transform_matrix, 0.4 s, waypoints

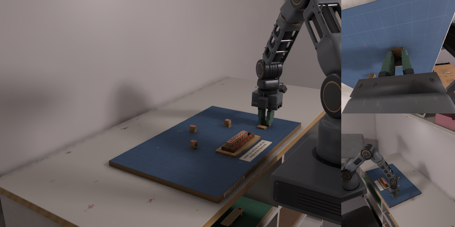R 389 -269 42, 0 0 -100, -100 -1 0, 19. Base. Camera -130 997 546, 57 -75 -33, -81 -59 -3
matrix: 0.008 -1.000 0.003 0.389 -1.000 -0.008 0.000 -0.269 0.000 -0.003 -1.000 0.042; gripper: 0.019
base: 0.000 0.000 0.000

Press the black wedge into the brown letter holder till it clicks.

matrix: 0.023 -1.000 0.001 0.389 -1.000 -0.023 0.006 -0.269 -0.006 -0.001 -1.000 0.051; gripper: 0.000
